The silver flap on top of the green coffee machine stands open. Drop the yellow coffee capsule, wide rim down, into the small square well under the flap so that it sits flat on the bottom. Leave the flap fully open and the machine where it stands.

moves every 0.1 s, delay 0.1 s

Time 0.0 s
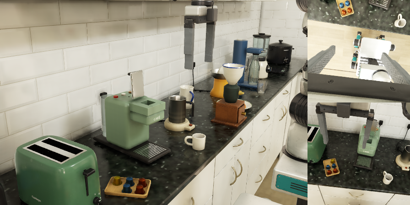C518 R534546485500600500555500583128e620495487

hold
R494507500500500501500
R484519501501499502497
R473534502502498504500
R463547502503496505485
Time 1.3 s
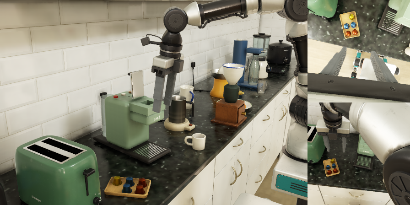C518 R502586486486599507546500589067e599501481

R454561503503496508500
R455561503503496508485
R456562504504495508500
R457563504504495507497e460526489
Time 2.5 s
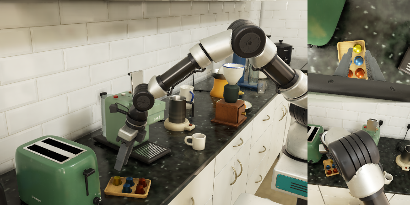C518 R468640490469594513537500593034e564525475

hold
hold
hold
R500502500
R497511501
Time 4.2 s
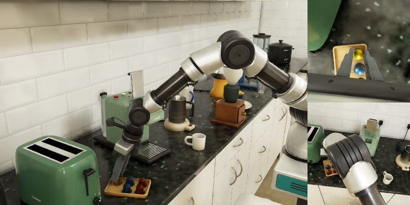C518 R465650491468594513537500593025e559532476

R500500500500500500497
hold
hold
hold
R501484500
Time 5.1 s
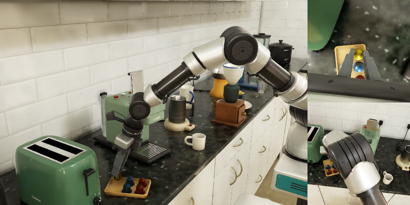C518 R466643491468594513537500593024e562528476

R511427518500506500500
R513428524500508499500
R514429528500509499500
R516431533500509499500
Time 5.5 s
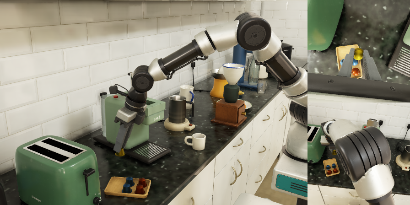C518 R469620496468594514542500591024e571518478

R517434537500509500500
R519438542500509500500
R520441546500509500500
R522447552500510500500
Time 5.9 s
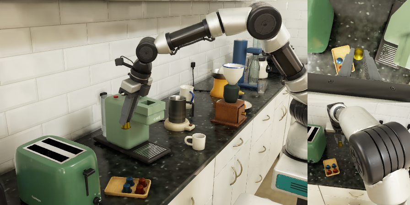C518 R474597509470594517552500586024e581510483

R524453556500509499500
R527463561500509499500
R529472565500509499500
R529484564500509500500
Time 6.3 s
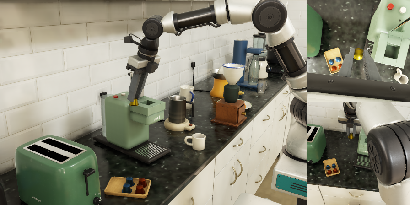C518 R482583526473594520560500580024e586506489

R527493559501508500500
R523501549
R518504538
R512504524
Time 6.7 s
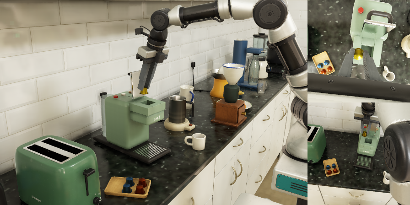C518 R490580544474594523566500575024e589505494

hold
hold
R500501501
hold
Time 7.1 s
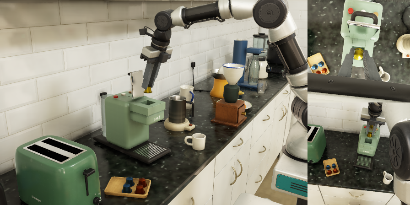C518 R492581549474594523566500575024e589505495

hold
R500509500
R500517500e496502497
R500525500e495503497
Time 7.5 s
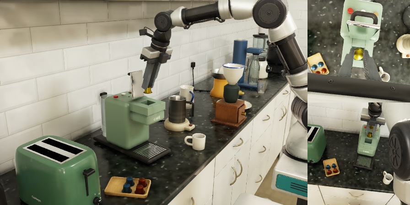C518 R492583549475594523566500575024e589505494

R500527500e494503497
R500526500
R500525500
R500521500
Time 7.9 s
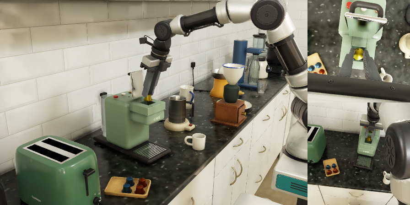C518 R492591549475594523566500575024e587506494

R500516500
R500509500
hold
hold
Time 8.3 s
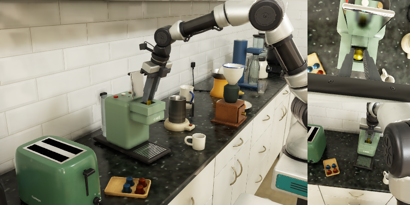C518 R492595549475594523566500575024e586506494

hold
hold
R500500500500500500511
hold
hold
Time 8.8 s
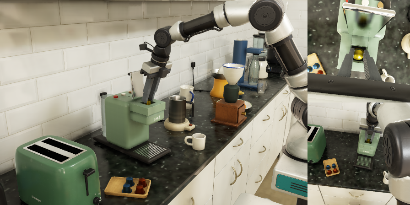C518 R492595549475594523566500575035e586507494

hold
R502494499
R505484497
R508470493500500500518
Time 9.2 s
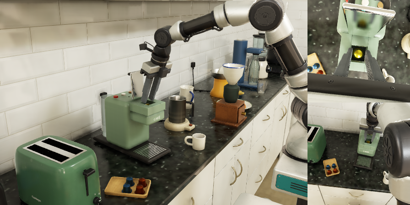C518 R492594549475594523566500575035e587506494

R511459490
R513452488499500500533
R514448487
R514449488500500500510
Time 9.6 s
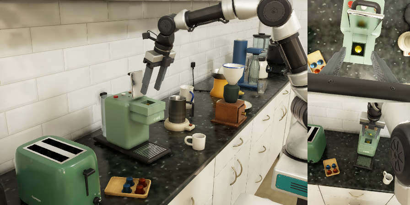C518 R496580545474594523566500575070e594502492

R513455489
R510466491
R506479495
hold
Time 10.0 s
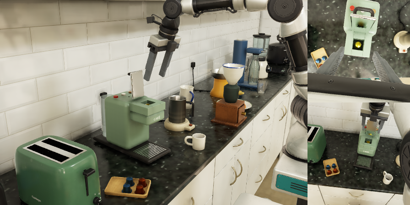C518 R500568542474594523566500575080e599500492

hold
hold
hold
hold
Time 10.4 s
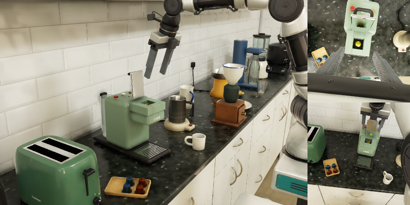C518 R500567542474594523566500575080e599500492

hold
hold
hold
hold
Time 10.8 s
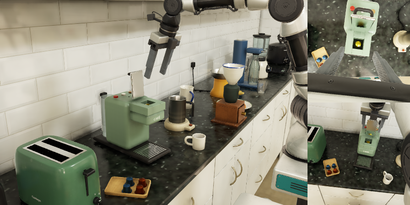C518 R500567542474594523566500575080e599500492

hold
hold
hold
hold
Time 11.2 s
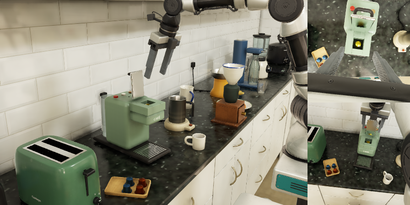C518 R500567542474594523566500575080e599500492

done
